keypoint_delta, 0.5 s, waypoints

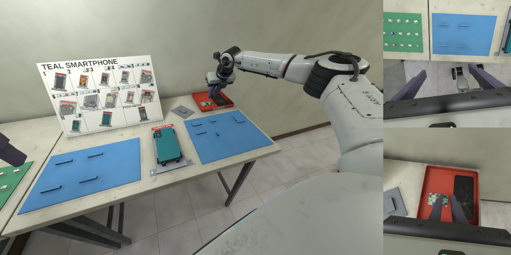R 117 352 667, -13 87 48, 96 0 27, 22. L -385 200 104, 0 100 0, 88 0 48, 128. Head -28 42. Camera 408, 0 67 74, 100 0 0

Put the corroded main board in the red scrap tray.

R512450462466500491536500510 L500500500
